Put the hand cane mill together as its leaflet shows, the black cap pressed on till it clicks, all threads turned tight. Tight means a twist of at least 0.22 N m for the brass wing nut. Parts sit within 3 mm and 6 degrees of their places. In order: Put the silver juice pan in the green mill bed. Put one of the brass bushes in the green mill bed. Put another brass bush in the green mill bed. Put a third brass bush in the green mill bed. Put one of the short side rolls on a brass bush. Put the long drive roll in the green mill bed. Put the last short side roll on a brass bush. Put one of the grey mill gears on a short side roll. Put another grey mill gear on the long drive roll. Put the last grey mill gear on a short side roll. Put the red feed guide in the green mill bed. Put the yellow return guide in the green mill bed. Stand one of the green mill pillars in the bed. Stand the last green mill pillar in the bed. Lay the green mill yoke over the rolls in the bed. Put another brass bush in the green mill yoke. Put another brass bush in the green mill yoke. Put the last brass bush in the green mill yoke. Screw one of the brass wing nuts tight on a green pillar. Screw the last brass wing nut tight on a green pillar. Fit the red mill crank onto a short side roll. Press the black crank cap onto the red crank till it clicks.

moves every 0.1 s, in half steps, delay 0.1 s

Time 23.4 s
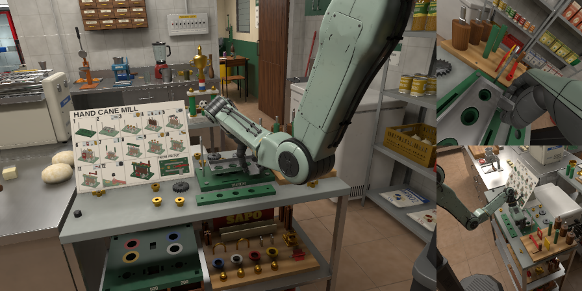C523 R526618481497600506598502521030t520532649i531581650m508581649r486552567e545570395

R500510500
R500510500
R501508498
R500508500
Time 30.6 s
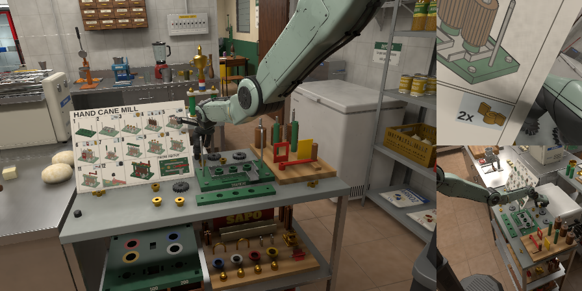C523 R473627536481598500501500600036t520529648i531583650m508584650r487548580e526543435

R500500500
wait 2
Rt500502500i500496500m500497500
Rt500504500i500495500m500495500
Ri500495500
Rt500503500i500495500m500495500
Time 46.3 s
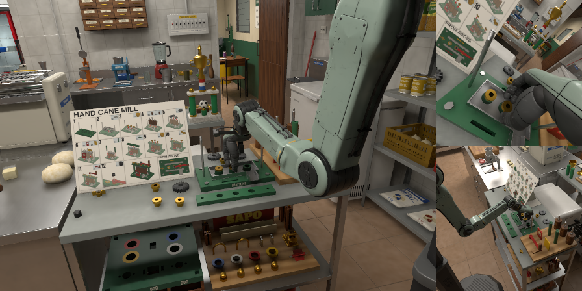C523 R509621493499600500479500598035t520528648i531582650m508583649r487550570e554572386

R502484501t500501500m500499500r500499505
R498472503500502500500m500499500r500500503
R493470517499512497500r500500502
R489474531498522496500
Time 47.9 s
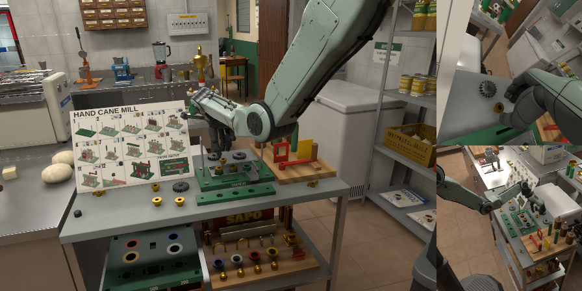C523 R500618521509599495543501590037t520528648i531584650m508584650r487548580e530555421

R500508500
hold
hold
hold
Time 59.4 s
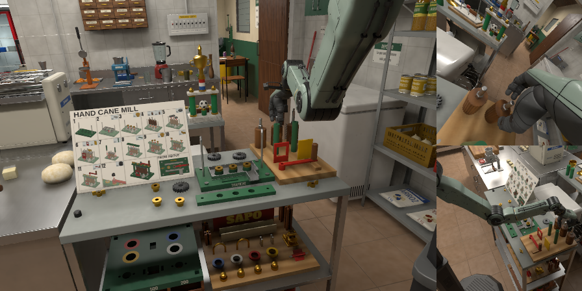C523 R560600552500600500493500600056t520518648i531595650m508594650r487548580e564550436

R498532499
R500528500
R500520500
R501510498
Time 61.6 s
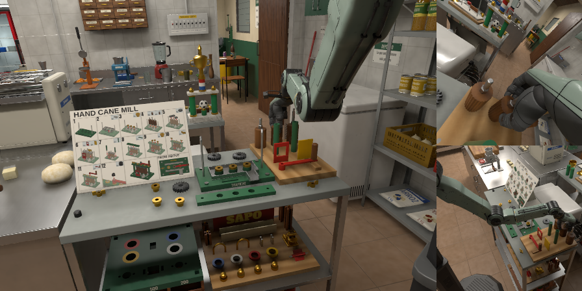C523 R560608552500600500493500600040t520525649i531584650m508585650r487548574e564550436

R500438500t502525494r500501497
R500414500t502528493i498486497m499486496r500501497
R500400500t502531491i498485496m499484494r500501497
R500392500
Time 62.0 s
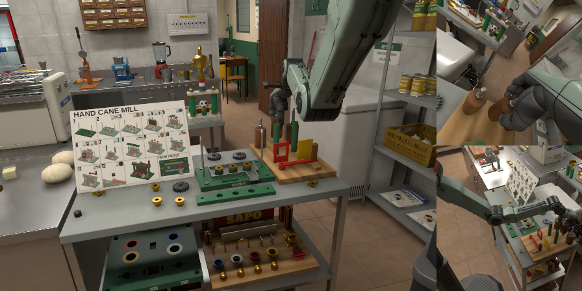C523 R560596552500600500493500600040t520525649i531584650m508585650r487549571e564550436

R499388502r500501498
R495394497r500502499
R473422475498498499500
R448458450498496499500
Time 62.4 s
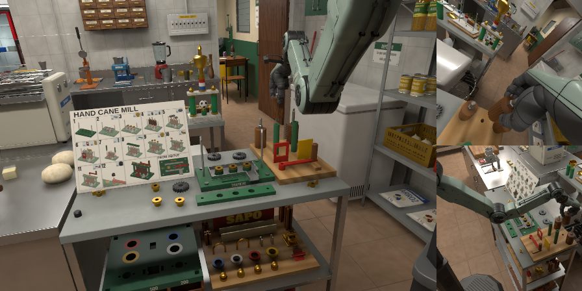C523 R560573551500600500493500600040t520525648i531584650m508585650r487551568e564546441

R431496435500494500500
R424520428500494500500
R424532428497494501500
R425530429497494501500
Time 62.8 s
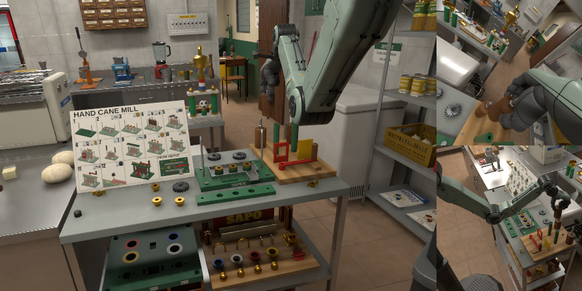C523 R546570538501600501489499599040t519525648i531584650m508585650r487552568e558553432

R425532429499494502500
R425532429499494502500
R426530428498494499500
R426530428498494499500
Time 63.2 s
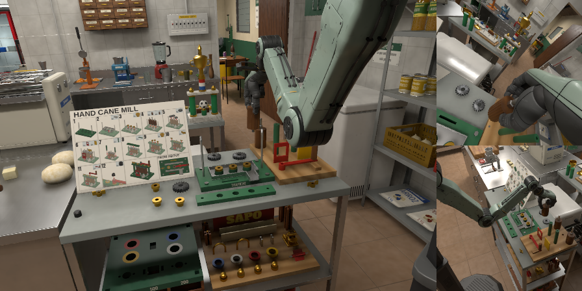C523 R530578523500600500485500599040t519525648i531584650m508585650r487552568e552561419

R425530429499494502500
R427530430499494502500
R427530430500494500500
R429530431500494500500
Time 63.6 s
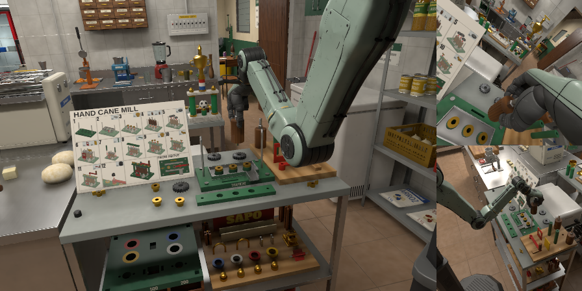C523 R513585507500600500481500598040t519525648i531584650m508585650r487552568e549567406

R435528437499494502500
R445526448497494501500
R464522466
R482520483
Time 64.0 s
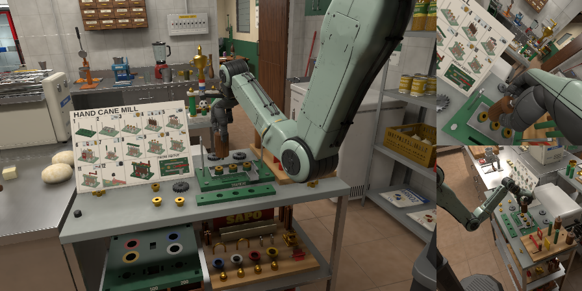C523 R498592493501600500476500597040t519525648i531584650m508585650r487552568e547570396

R494518494
R498512499
R500504500
hold
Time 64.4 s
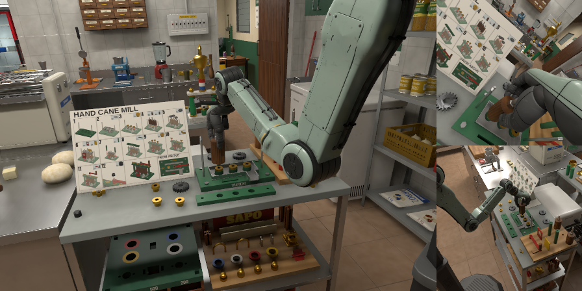C523 R496596491501600500476501597040t519525648i531584650m508585650r487552568e548570394

hold
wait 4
R500498500
R499500502501502498500
R499504502t503531491i497484496m500485495
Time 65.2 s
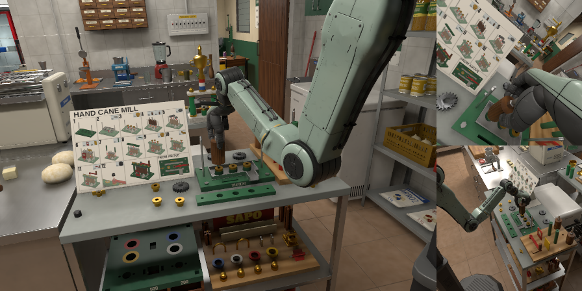C523 R496596491500600500476501597040t519525648i531584650m508585650r487552568e548570394

R500506500
R501508498
R501508498
R500508500
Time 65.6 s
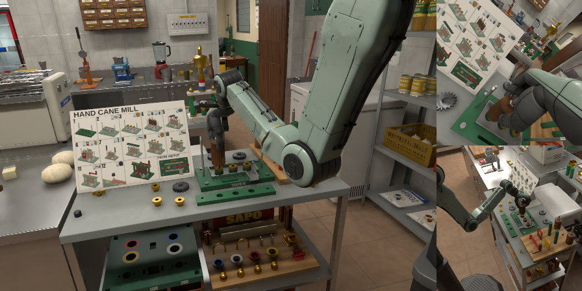C523 R496598491501600500477500597040t520525648i531584650m508585650r487552568e548570393

R500508500
R500508500
R501508498
R501508498
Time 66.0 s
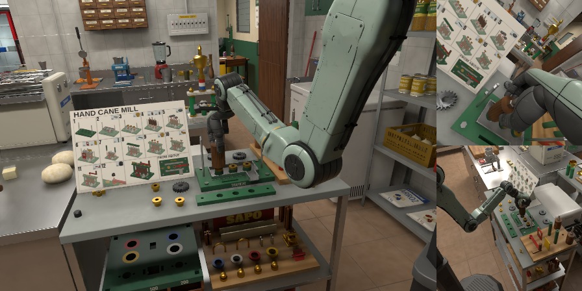C523 R496600491501600500477500597040t520525648i531584650m508585650r487552568e548571393

R500508500
R500506500
hold
hold
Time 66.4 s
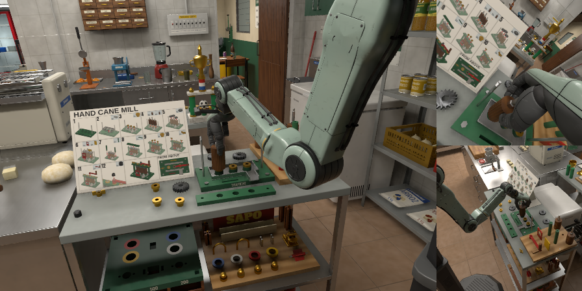C523 R496602491501600500477500597040t520525648i531584650m508585650r487552568e548571392

R501500498t502524494i498488497m500488496
Rt501508499i499496499m500496499
Rt500499500i500501500m500501500
hold
Ri500501500m500501500
Rt500500499i500501500m500501500
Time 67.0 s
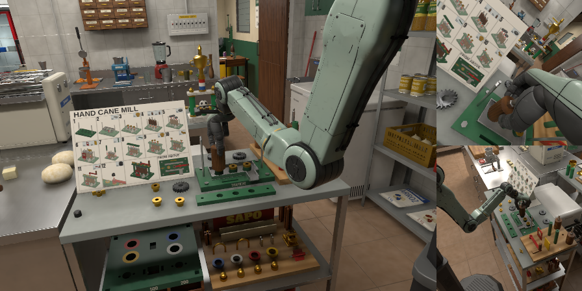C523 R496602491501600500477500597044t520523649i531586650m508586650r487552568e548571392

Rt500498500i500503500m500503500
Rt500494500i500507500m500507500r500498503
Rt500493501i500507500m500507500r500499506
Rt500496500r500499506
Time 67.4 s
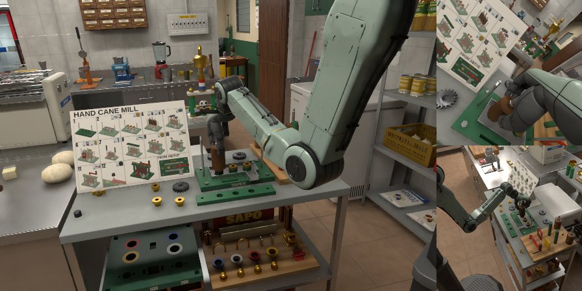C523 R496602491501600500477500597049t520520648i531589650m508589650r487552568e548571392

Rt499500500r500499507
Rt500502500r500499505
R500498500r500498505
R500484500
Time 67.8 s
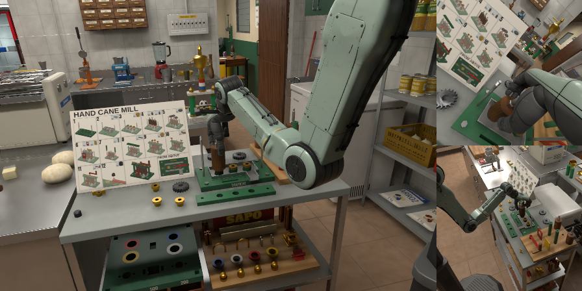C523 R496602491501600500477500597058t519517649i531594650m508594650r487550577e548571392

R500466500
R498444499
R502426504
R525426521
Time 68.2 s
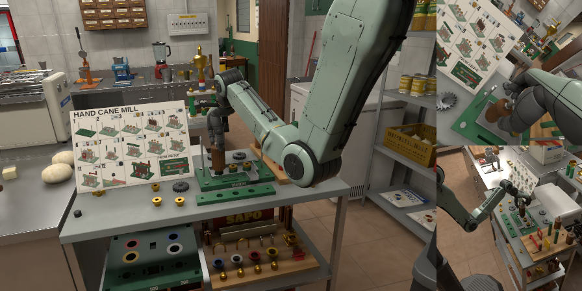C523 R496595491501600500477500597057t519518649i531594650m508594650r487548579e547570394

R550442541500502500500
R571466557
R581486563500502500500
R585496565
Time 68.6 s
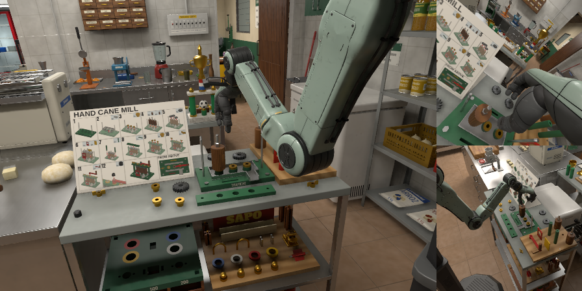C523 R506582499501600500478500597057t520518649i531594650m508594650r487548579e547568402

R584496567500504500500
R582496566
R582496566
R585496565501502498500
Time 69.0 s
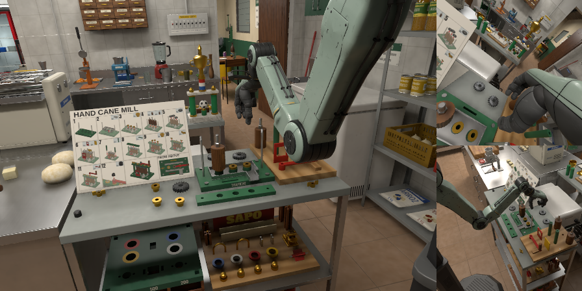C523 R525581514500600500479500598057t520518649i531594650m508594650r487548579e552565412

R585496565501504498500
R583496564502504501500
R583496564
R585496565503502499500
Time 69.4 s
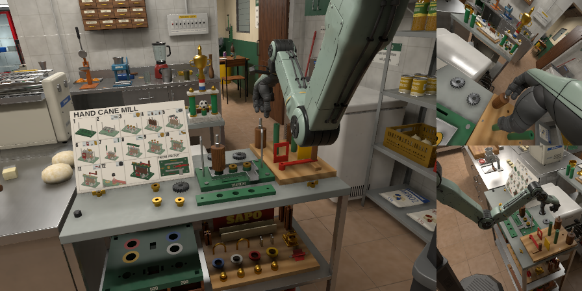C523 R544581528500600499481501598057t520518649i531594650m508594650r487548579e558560422

R584496567503504499500
R582496566
R581496563
R580504562501504498500
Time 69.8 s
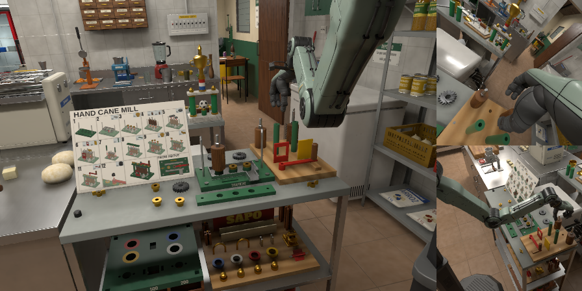C523 R562580543500600500483500599057t520518649i531594650m508594650r487548579e566552434

R573518558
R547546539
R521570516
R502572504
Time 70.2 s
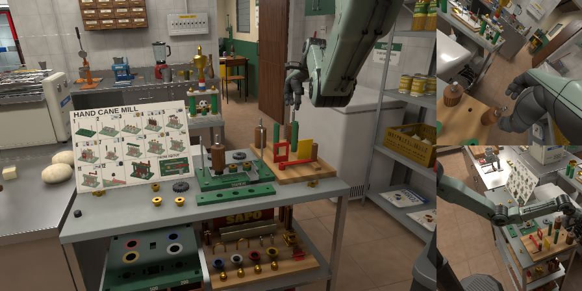C523 R578585555500600499484501599057t520518649i531594650m508594650r487548579e573542443

R497560498
R497540498
R498522499502500501500
R498510499
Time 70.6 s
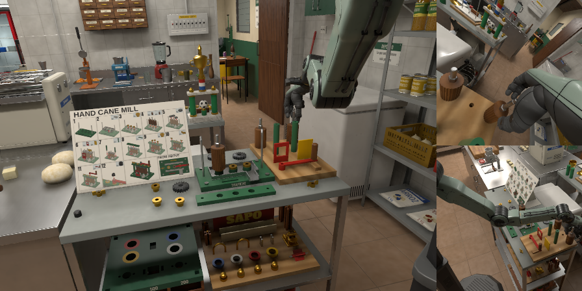C523 R579598556501600500485500599057t520518649i531594650m508594650r487548579e574543442

R498504499
hold
hold
hold
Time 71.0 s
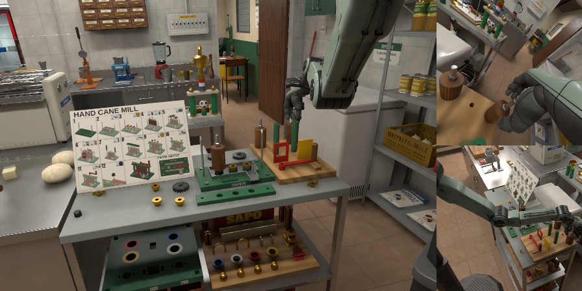C523 R579599556500600500485500599057t520518649i531594650m508594650r487548579e574544442

hold
hold
R500508500
R498518499
R498524499498502499500
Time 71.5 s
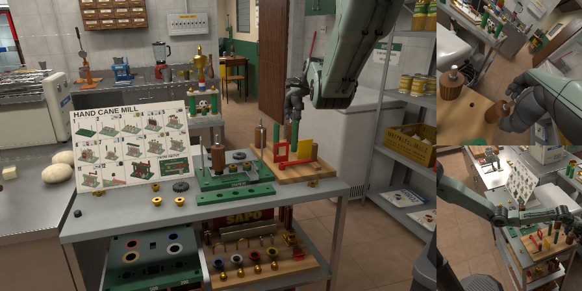C523 R578600556500600500485500599057t520518649i531594650m508594650r487548579e573544442

R498528499
R500524500
R501518498
hold
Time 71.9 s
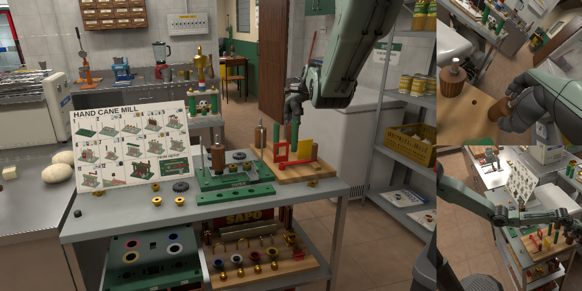C523 R578606556500600499485501599057t520518649i531594650m508594650r487548579e573543442

hold
hold
hold
Rt500502500i500498500m500497500
Rt500505500i500495500m500494500
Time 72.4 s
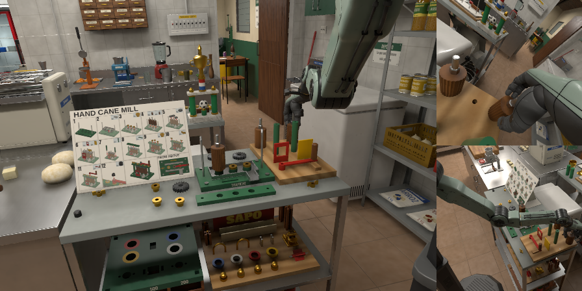C523 R578607555500600500485501599057t520518649i531594650m508594650r487548579e573544442

R500500500i500495500
Rt500505500i500494500m500494500
Rt500504500i500494500m500494500
Rt500504500i500494500m500499499
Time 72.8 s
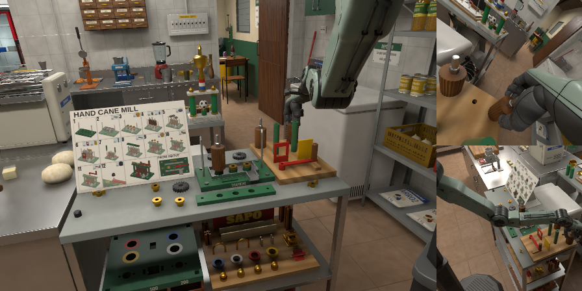C523 R578607556500600500485501599046t520523649i531588650m508588651r487548579e573544442

Rt500504499i500497499m500496498
Rt501516497i499493498m500492497r500500498
Rt502527493i498488497m499486496r500500496
Rt503530492i498485497m499485496
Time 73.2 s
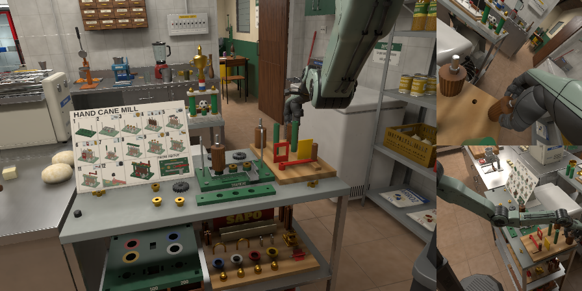C523 R578607556500600499485501599042t520525649i531586650m508587650r487548578e573543442

Rt503530491i498484496m499484495r500500496
Rt503530492r500500497
R500496500r500500497
R500482500r500501497
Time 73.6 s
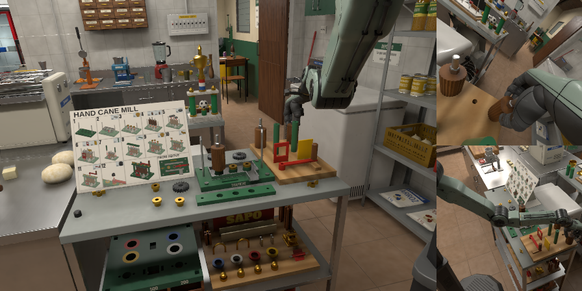C523 R578607555500600499485501599040t520526648i531585650m508586650r487548574e573544442

R499464502
R495438497r500501497
R488416493
R471410483r500501497
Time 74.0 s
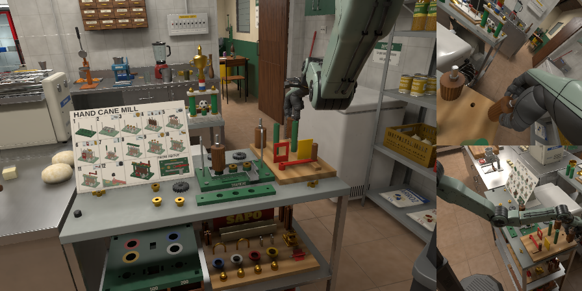C523 R578597555500600500485500599041t520525649i531585650m507586650r487549570e573544441

R451414472
R432432461
R417454452r499502499
R408476447
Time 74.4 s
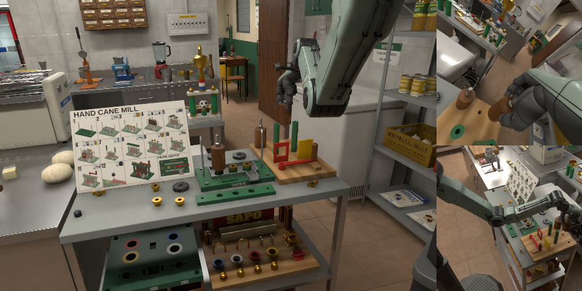C523 R566581548501600500486500599040t520525649i531585650m507586650r487550568e568548438

R406490443
R406500443
R407502442
R409502438
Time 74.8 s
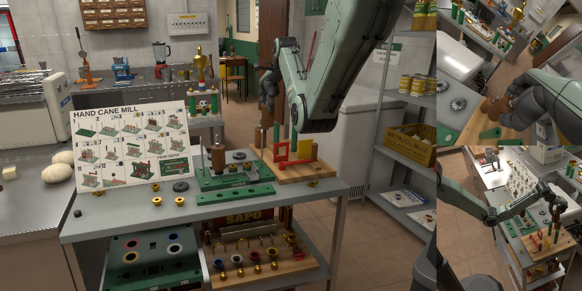C523 R545579536501600500486500599040t520525649i531585650m507586650r486552567e559555429

R410502436
R413502431
R416500429
R424500424
